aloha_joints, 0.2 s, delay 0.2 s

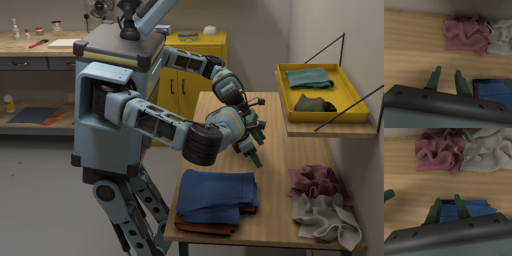R joints 88 31 -98 111 45 -72 78, 476 -82 936, 48 10 -87, 20 -98 0, 32. L joints 77 33 -87 110 35 -74 70, 498 90 934, 56 -13 -82, -21 -98 1, 34. Torso joints 504. Base. Camera 404 -1375 1717, -11 89 -45, 99 11 -4
[1.339, 0.579, -1.512, 1.928, 0.613, -1.287, 1.228, 0.31, 1.539, 0.540, -1.717, 1.945, 0.789, -1.264, 1.358, 0.29, 0.504, 0.000, 0.000, 0.000]

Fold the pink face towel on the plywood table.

[1.327, 0.543, -1.512, 1.824, 0.613, -1.230, 1.188, 0.31, 1.518, 0.522, -1.718, 1.857, 0.787, -1.211, 1.311, 0.29, 0.504, 0.000, 0.000, 0.000]
